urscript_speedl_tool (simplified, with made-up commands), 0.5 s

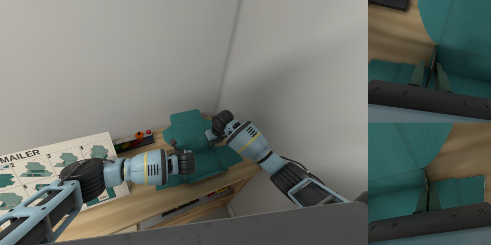R 159 565 428, -5 99 12, 94 1 33, 2. L -39 575 355, -22 76 61, 94 1 34, 22. Base. Head -6 43. Camera 616, 0 68 73, 100 0 0

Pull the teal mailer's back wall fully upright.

right: speedl(in_tool([0.000, 0.000, 0.000, 0.00, 0.00, 0.00]), a=5)
right: rq_move(255)
left: speedl(in_tool([-0.011, 0.021, -0.105, -0.07, -0.01, 0.03]), a=5)
left: rq_move(255)
set_base([0.000, 0.000, 0.000])
set_head([0.00, 0.00])
